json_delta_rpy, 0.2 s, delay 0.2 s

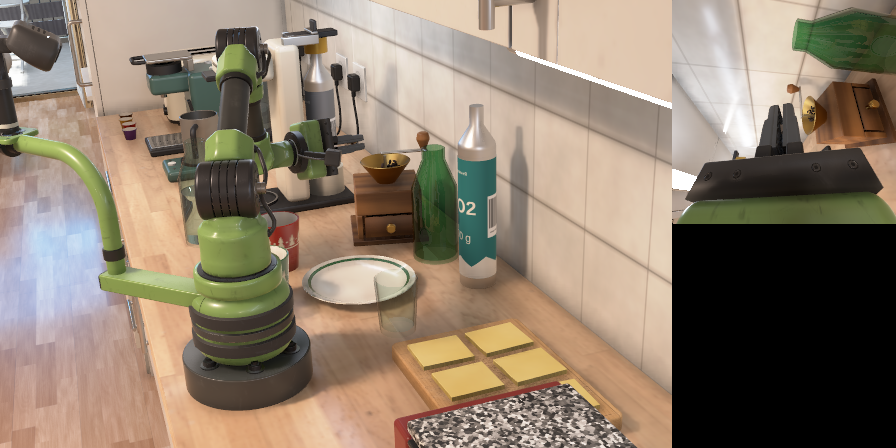R 415 33 216, 84 -54 -6, -21 -22 -95, 3. Camera -893 -658 653, 81 46 -37, 47 -88 -7

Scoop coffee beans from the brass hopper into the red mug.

{"arm": {"position": {"x": -0.6, "y": 4.4, "z": 2.1}, "rotation": {"roll": 0.0, "pitch": 0.0, "yaw": 6.6}, "grip": 0.00}}
